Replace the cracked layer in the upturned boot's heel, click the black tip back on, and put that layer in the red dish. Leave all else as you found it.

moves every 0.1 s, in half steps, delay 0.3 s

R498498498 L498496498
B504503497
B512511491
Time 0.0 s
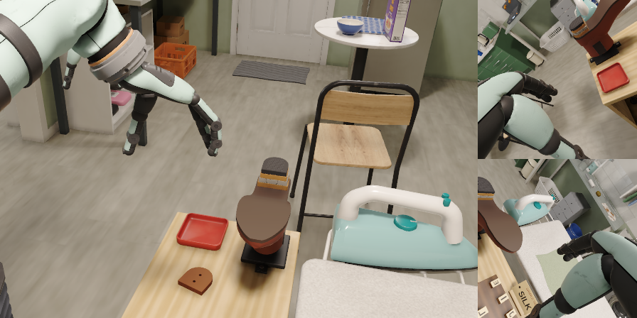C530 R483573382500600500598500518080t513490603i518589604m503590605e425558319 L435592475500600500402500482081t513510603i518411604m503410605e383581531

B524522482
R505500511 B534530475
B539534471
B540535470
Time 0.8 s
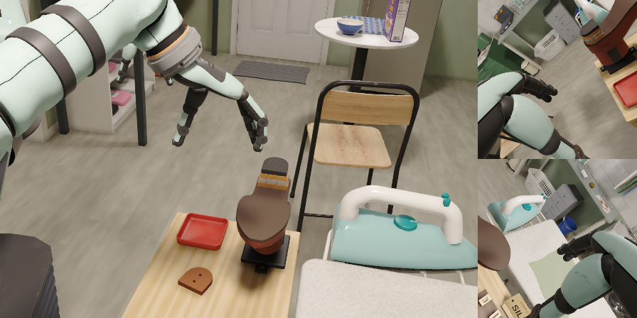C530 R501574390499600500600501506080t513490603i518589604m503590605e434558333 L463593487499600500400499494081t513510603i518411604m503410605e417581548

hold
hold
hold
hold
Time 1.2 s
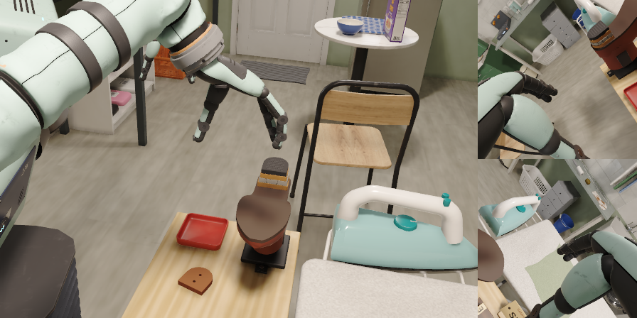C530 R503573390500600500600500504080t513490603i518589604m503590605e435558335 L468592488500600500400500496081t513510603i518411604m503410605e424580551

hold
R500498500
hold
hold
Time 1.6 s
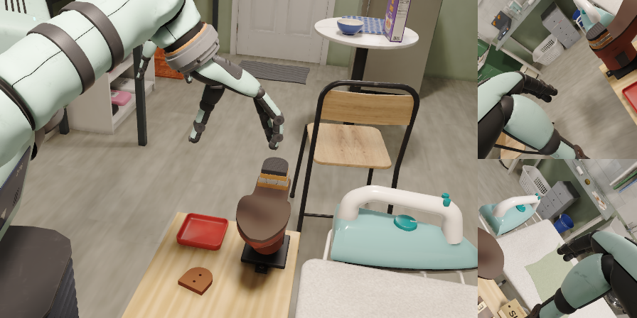C530 R503574391500600500600500504080t513490603i518589604m503590605e436558336 L468592488499600500400499496081t513510603i518411604m503410605e424581551

hold
L515500490500502500500t500497501i500503501m500503500
L533504478500504500500t500492501i500509501m500509500
L552506463500508500500t500488501i500511501m500512500
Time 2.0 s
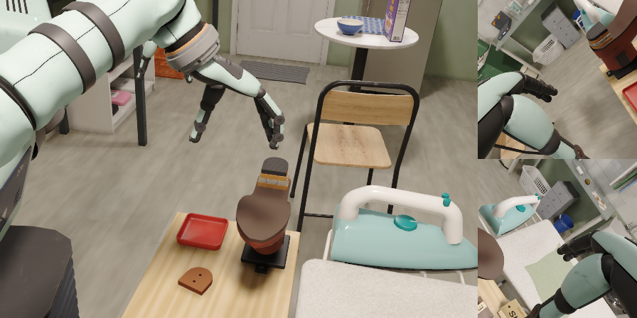C530 R503573390500600500600500504080t513490603i518589604m503590605e436558336 L467592488500600500400500496081t513510603i518411604m503410605e424581552

L568508451500510500500t500494500i500505500m500510500
L578510444500510498500t500496500i500503500m500505500
L580512444500512498500t500497500i500502500m500501500
L581512443500512498500t500486501i500510501m500504500
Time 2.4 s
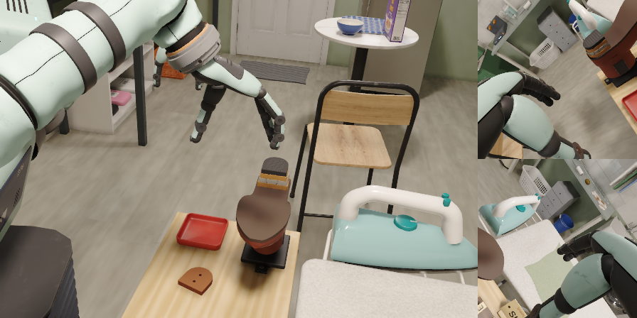C530 R503573390500600500600500504080t513490603i518589604m503590605e436558336 L479594481499600500400499501066t513500605i518421606m503422605e435581545

L581512443500512498500t500499500i500500499m500501500e573532438
L581510443499512496500t500491500i500505500m500504500e571538437
L583512443499512496500t500504499i500497499m500499500e564538429
L581512443500510498500e555534426
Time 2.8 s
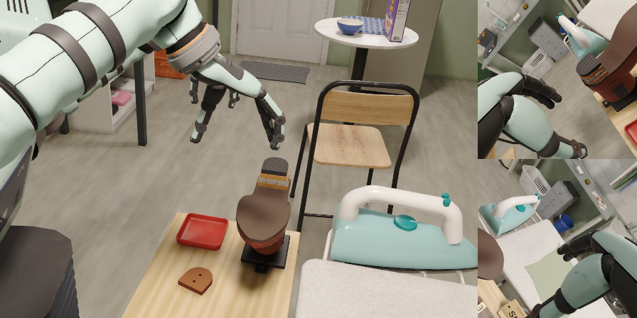C530 R503573390500600500600500504080t513490603i518589604m503590605e436558336 L497597468499600501401499510054t513493605i518427606m504425605e451586533

L578514446498510498500
L568528451498510496500t500503500i500499500
L555542461499508496500
L534542480
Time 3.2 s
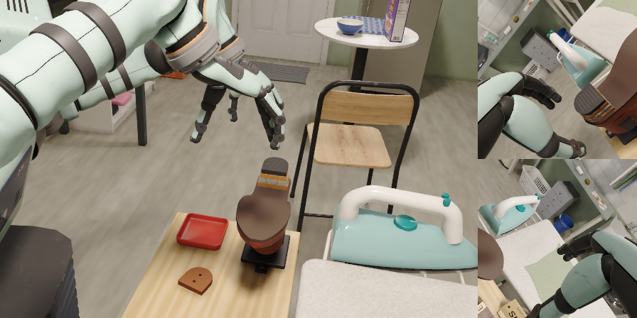C530 R503573390500600500600500504080t513490603i518589604m503590605e436558335 L516600456499600500402498518059t513496604i518424605m504425605e463592518

L511534493500502498500
L500516500
L496502502
hold
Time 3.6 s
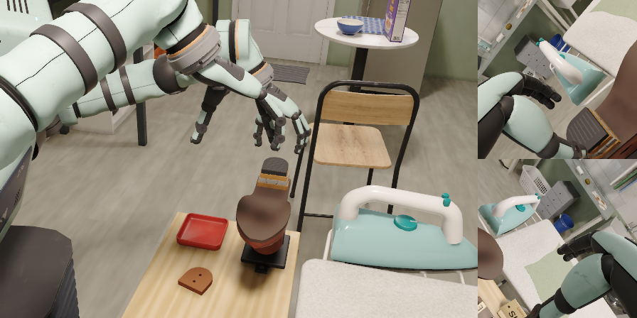C530 R503573390500600500600500504080t513490603i518589604m503590605e436558335 L525610450499600500403499522060t513497605i518424605m504424605e467599512

hold
hold
hold
hold
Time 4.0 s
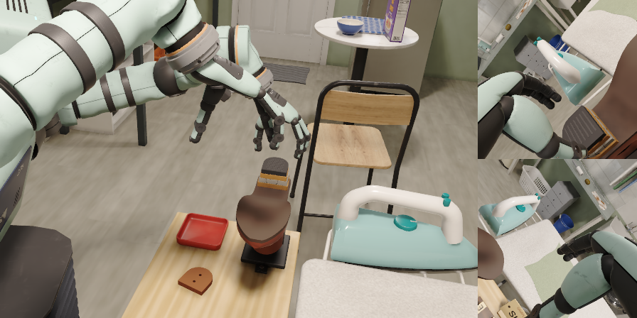C530 R503573390500600500600500504080t513490603i518589604m503590605e436558335 L524610450500600500403500522060t513497605i518424605m504424605e467600512

L496494502
hold
L496494501
L496496501
hold
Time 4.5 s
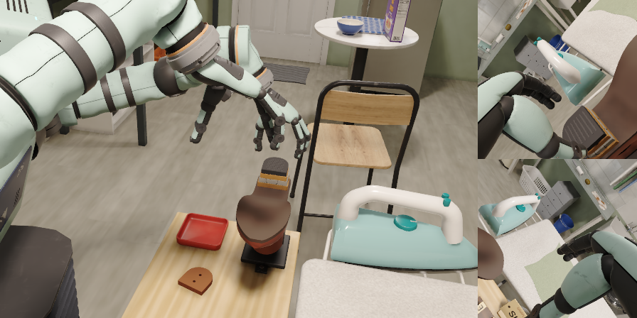C530 R503573390500600500600500504080t513490603i518589604m503590605e436558335 L524610451500600500403500522060t513497605i518424605m504424605e467600512

L496502501t500499500i500501500
L496510501t500492500i500506500m500503500
L496520501500498500500t500499500i500502500m500502500
L496530501t500495500i500504500m500503500
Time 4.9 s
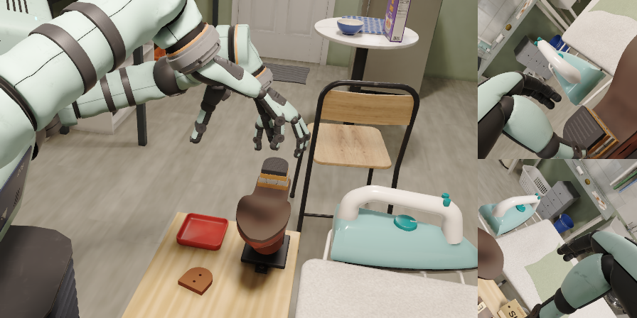C530 R503573390500600500600500504080t513490603i518589604m503590605e436558335 L524610451500600500403500522060t513497605i518424605m504424605e467600513

L496530501500498500500t500501500i500499500m500501500
L496522501
L496514501498498500500t500497500i500505500m500505500
L498506500t500496500
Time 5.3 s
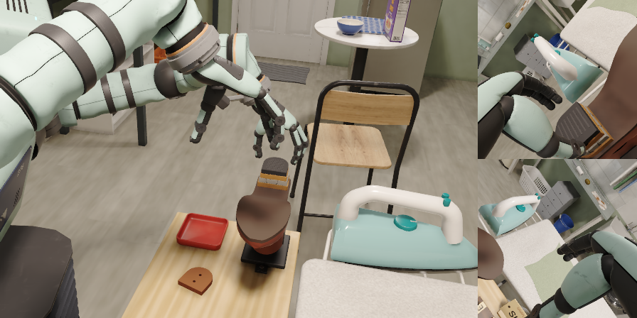C530 R503573390500600500600500504080t513490603i518589604m503590605e436558335 L524616450500600500402500521053t513493605i518428605m504427605e467603514

Lt500496500m500505500
Lt500496500i500500501m500505500
Lt500500499i500501500m500501500
Lt501486498i500510499m500504499
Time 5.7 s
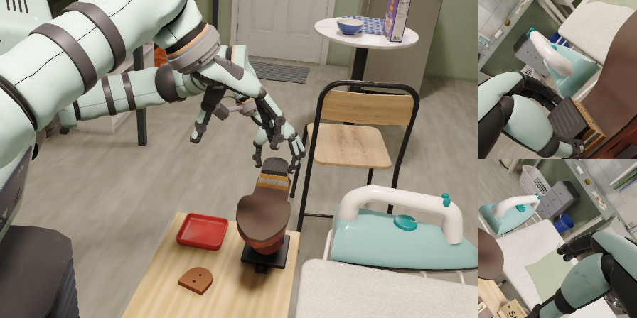C530 R503573390500600500600500504080t513490603i518589604m503590605e436558335 L524619450500600499402500520047t513491605i518432605m504431605e467605515

Lt502471494i500520496m500509498
Lt504461487i499526493m500514496
hold
Lt504460486i499528492m500516496
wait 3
L496494501
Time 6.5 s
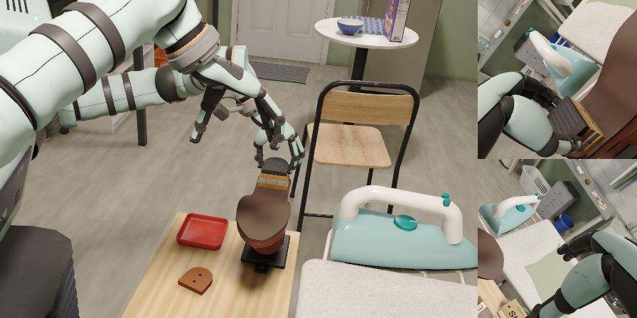C530 R503573390500600500600500504080t513490603i518589604m503590605e436558335 L524619450500600500402500520042t513488605i517434605m503434605e467605515

L496490501
L496484501
L496478501
L496474501
L496480501
L498482500
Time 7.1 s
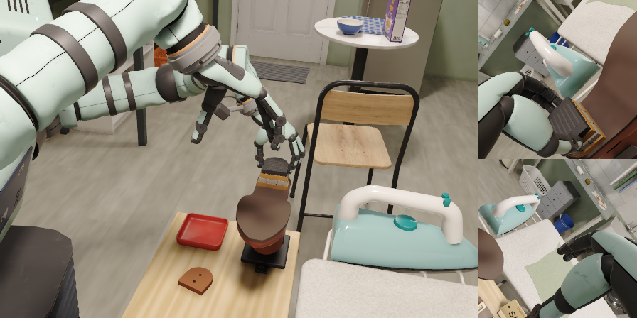C530 R503573390500600500600500504080t513490603i518589604m503590605e436558335 L524618450500600500402500520042t513488605i517434605m503434605e467603514

L498484502
L498490502
Lt503459484i500527492
hold
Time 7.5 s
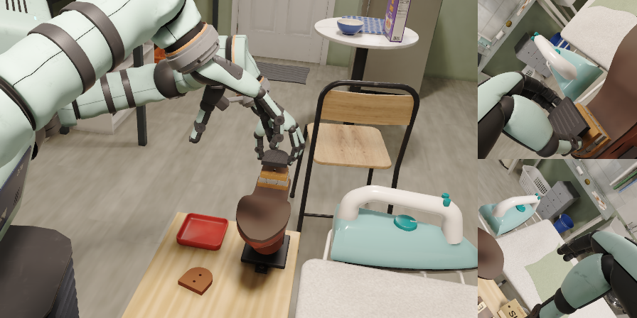C530 R503573390500600500600500504080t513490603i518589604m503590605e436558335 L524614450500600499402500520042t513488605i517434605m503434605e467601514

hold
R502506518500502500500t500502501i500498501m500497500e520506512 L497480504t503463487i498525493m501514496
R511516537500504500500t500508501i500492501m500492500e533508524 L494462513t503468491i498521495m501512497
R518526560500506500500t500506501i500493501m500499500e542504541 L489460542t502472493i499518496m501511497
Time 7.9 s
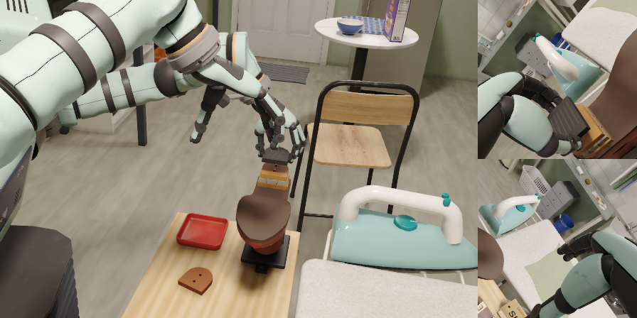C530 R503573390500600500600500504080t513490603i518589604m503590605e436558335 L524613450500600500402500520041t512488605i519434605m503434605e467601514

R524534582500508500500t500507502i500496501m500497500 L483466575t502475494i500517497m500510498
R528540591500510498500t500502500i500499500m500498500 L480474593t502477495i500515497m500509498
R526542593500510498500t500503500i500496500m500495500 L476478600t502478496i499514498
R528544591500510498500i500497499m500495500 L476480600t502479496i499513498m500508498e466510563
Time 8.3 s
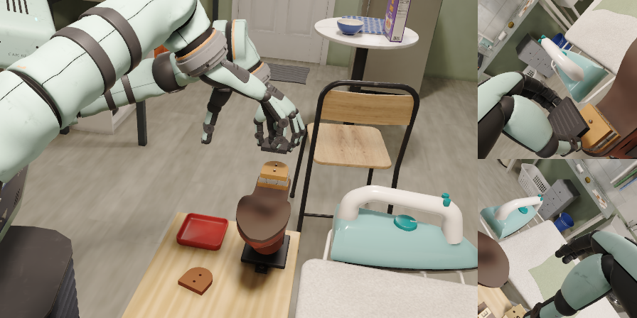C530 R507578400499600500600501500075t513496605i518582606m503585605e443558344 L523607457500600500402500520042t512488605i518434605m504433605e464598519

R529544589502510500500t500499500i500501500m500499500 L478482598502500500500t502480496e465512557
R529544589502510500500t500506500i500497500m500497500 L480484593i500512498
R527542589500510498500t500500499i500499500 L480484583t501481497m500507498
R527542589500510498500t500502500i500498500m500499500 L484486563
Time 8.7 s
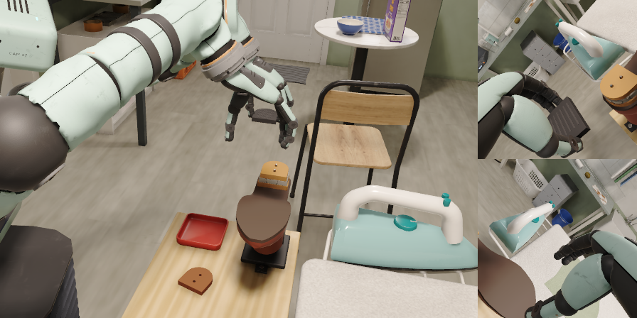C530 R513589420500600499600500492067t513499605i518578605m503580605e452559361 L518603479500600499402501520043t512489604i517434605m503433605e455599534

R527544585502510498500t500508500i500494500m500495500 L489490540
R525554573502508498500t500499500i500501500m500499500 L494494517
R519562556502506498500 L496496502
R510552531502504498500m500502500
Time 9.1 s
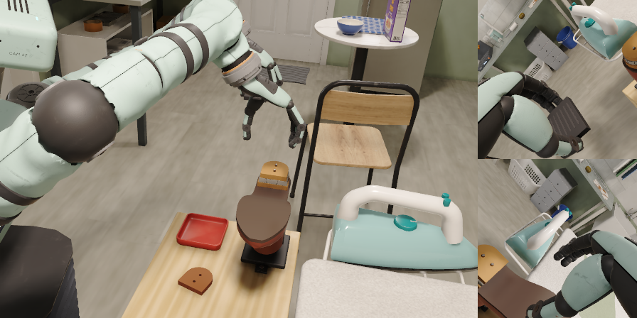C530 R520599441499600499599501484064t513501605i518577606m504579605e458565383 L515600495501600500402501520043t513489604i518434605m503434605e448599543

R503538508
R498518498
hold
hold
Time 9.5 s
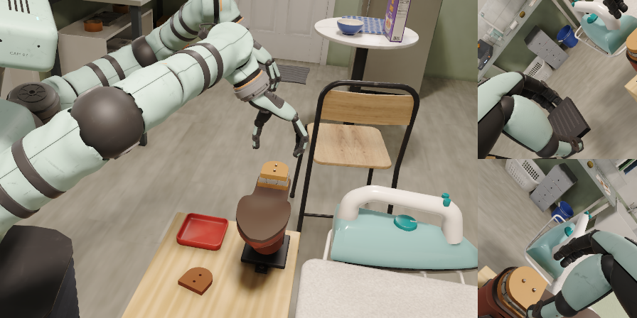C530 R524611452500600500598500480064t513501605i518578606m504578605e461572391 L514600497500600500402500520043t513489604i518434605m503434605e448599543

R498498498 L498496498
hold
hold
R497494494 L497496494
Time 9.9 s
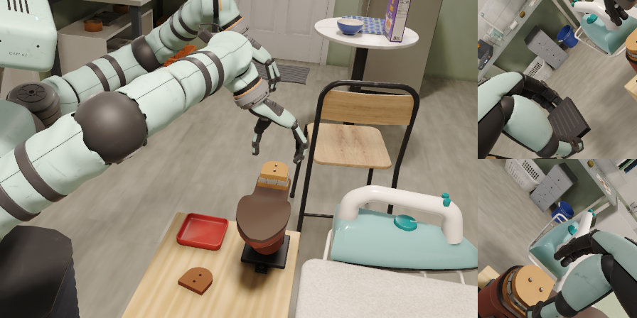C530 R524613452500600500598500480065t513500605i518578606m504578605e462572391 L514600497500600500402500520043t513489604i518434605m503434605e448599543

R495492495 L497496494
hold
L498496496
Lt501481497i499511498
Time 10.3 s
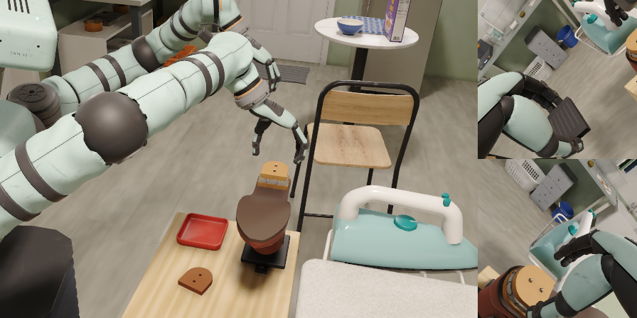C530 R524613451500600500598500480065t513500605i518578606m504578605e462572391 L514600496500600500402500520043t513489604i518434605m503434605e448599543

R498498496
R498502496t500502500i500498500m500498500
R498512496t500504500
R498524496t500500499i500500499m500499500
R498536496t500502500i500499500m500499500
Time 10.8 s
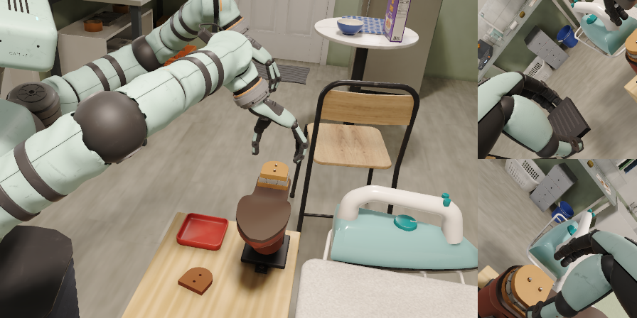C530 R524613451500600500598500480065t513500605i518578606m504578605e462572391 L514600496500600500402500520043t513489604i517434605m503434605e448599543

R499538496t499500500
R498530496t500501500
R498520496t500505500i500495500m500496500
R498508498i500496500m500495500
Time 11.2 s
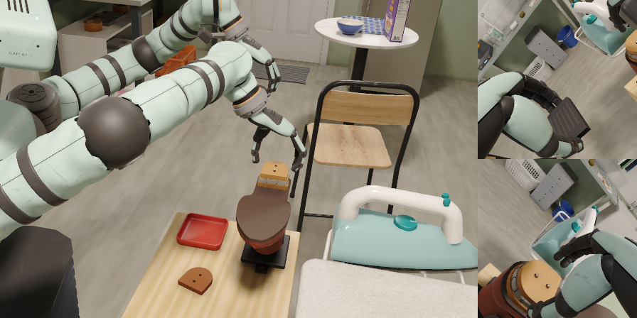C530 R524620451500600500598500480061t513503604i518577605m504576605e464574389 L514600496500600500402500520043t513489604i517434605m503434605e448599543

R498500498t500505500i500496500m500495500
Rt500505500i500495500m500495500
Rt500499500m500499500
Rt500502500i500499500
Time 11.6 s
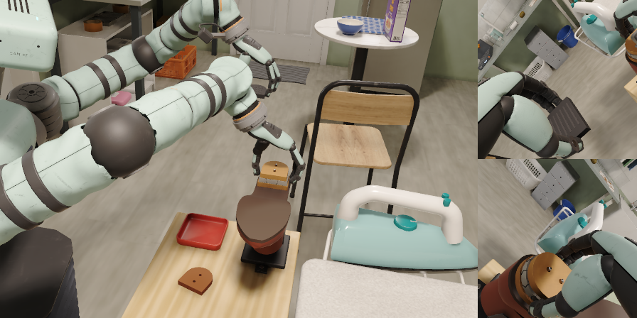C530 R524624451500600500598500480053t513507604i518573605m504572605e465576389 L514600496500600500402500520043t513489604i517434605m503434605e448599543

Rt500509500i500497500m500498500
Rt501516499i500494500m500496499
Rt501517498i500492499m500495499
Ri500490499m500493499
hold
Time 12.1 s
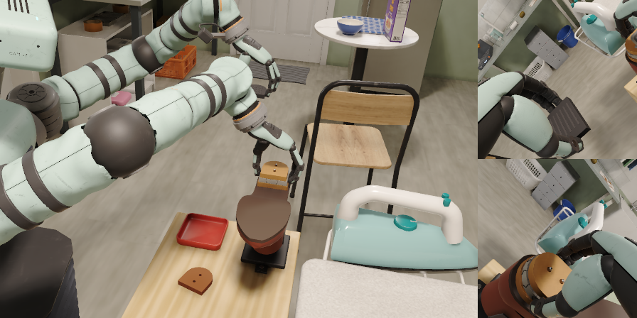C530 R524624451500600500598500480049t513509604i518571605m504571605e465576389 L514600496500600500402500520043t513489604i517434605m503434605e448599543

hold
R498482496
R498466496
R496458499
R496456499
R492456497
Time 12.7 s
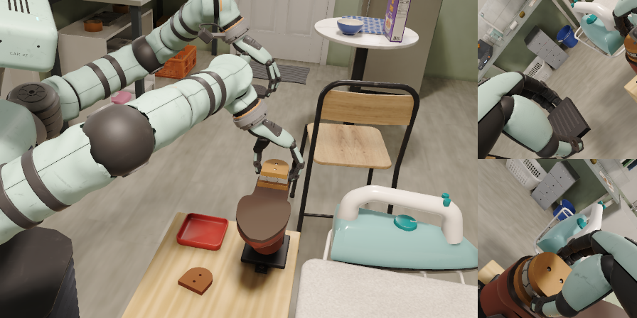C530 R524620451500600500598500480049t513509604i518570605m504570605e464574389 L514600496500600500402500520043t513489604i517434605m503434605e448599543

R479460497
R453468494500496500500
R427480493500492500500
R408488492500492500500
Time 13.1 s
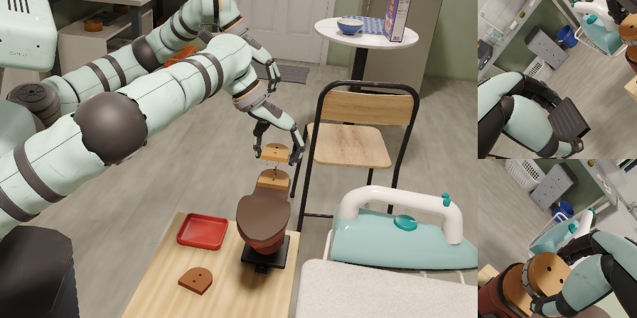C530 R522612451500600500598500480049t513509604i518570605m504570605e461570390 L514600496500600500402500520043t513489604i517434605m503434605e448599543

R400494491500492502500e487478461
R398502489500490502500
R401516486500490502500
R417542482500490502500
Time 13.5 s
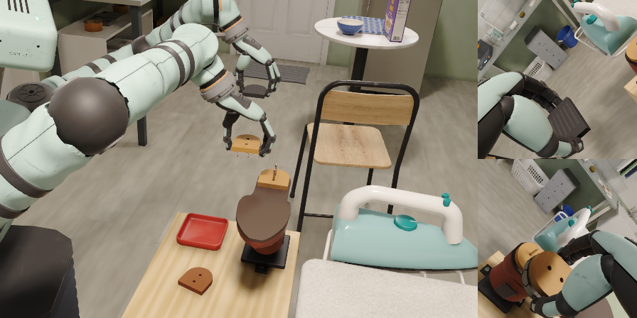C530 R504609450501600500599499486049t513509604i518570605m504570605e457563381 L514600496500600500402500520043t513489604i517434605m503434605e448599543

R435566478500488502500
R457584475498488502500
R473594475498490502500
R479596476500490502500
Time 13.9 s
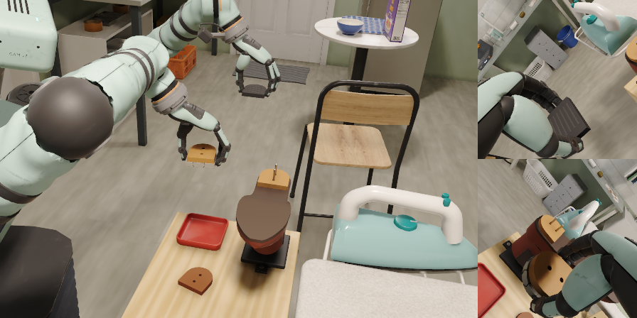C530 R486619446501600501600499495049t513509604i518570605m504570605e457562373 L514600496500600500402500520043t513489604i517434605m503434605e448599543

R479594476500490502500
R479594476500490500500
R481590476500492500500
R486576482500494500500
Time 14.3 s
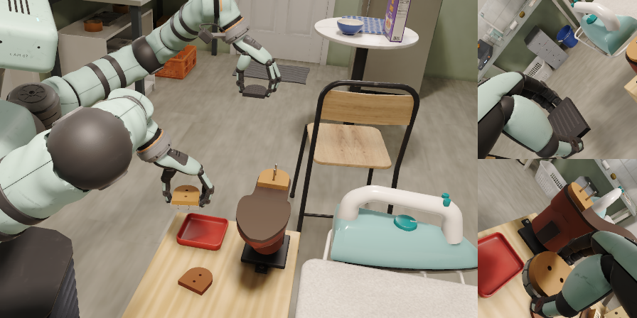C530 R481640441500600500600500502049t513509604i518570605m504570605e463571370 L514600496500600500402500520043t513489604i517434605m503434605e448599543

R490558487500494500500e524544497
R493546491e518536502
R495538495e515530506 Lt500481497
R498530498e511524509
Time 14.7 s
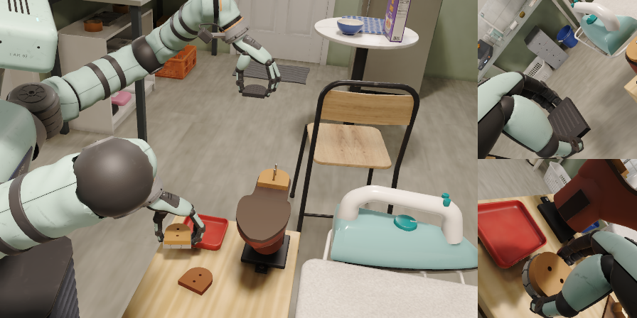C530 R478658438500600500600500508049t513509604i518570605m504570605e468580370 L514600496500600500402500520043t513489604i517434605m503434605e448599543

R498526498
R498514498
hold
hold
